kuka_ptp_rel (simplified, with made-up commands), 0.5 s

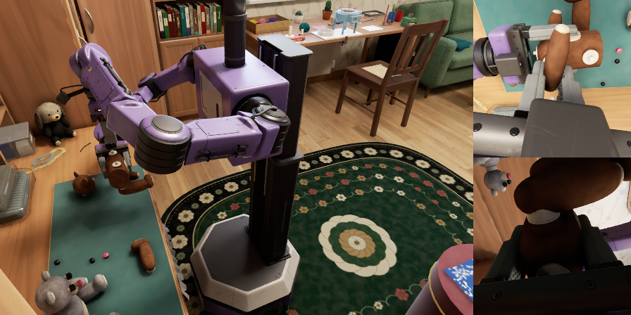R joints 48 46 111 108 143 40 74, 441 40 173, -2 100 1, -100 -2 -2, 56. L joints 107 22 95 99 -31 -122 -74, 429 10 271, 0 0 -100, 26 97 0, 20. Torso joints 667. Base. Camera 398 822 757, -31 -73 -61, -92 40 0

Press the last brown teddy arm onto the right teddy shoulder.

R: GRIP(47.3)
L: PTP_REL {A1 -3.77, A2 -0.41, A3 -0.90, A4 -0.10, A5 -5.37, A6 2.56, A7 -1.89}
L: GRIP(0.0)
